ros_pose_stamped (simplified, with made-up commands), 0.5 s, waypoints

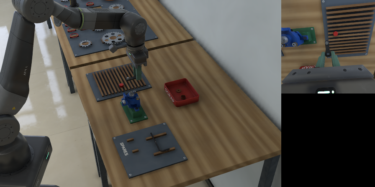R 510 319 71, 0 0 -100, -42 91 0, 20. Base. Camera 662 -853 941, -9 77 -63, 100 8 -5
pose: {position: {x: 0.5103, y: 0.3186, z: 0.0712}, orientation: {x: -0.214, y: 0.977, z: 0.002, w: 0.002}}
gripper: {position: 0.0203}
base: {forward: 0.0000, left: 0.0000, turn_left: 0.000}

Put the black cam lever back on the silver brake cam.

pose: {position: {x: 0.5025, y: 0.2124, z: 0.1161}, orientation: {x: -0.210, y: 0.978, z: 0.002, w: 0.001}}
gripper: {position: 0.0000}
base: {forward: 0.0000, left: 0.0001, turn_left: 0.000}
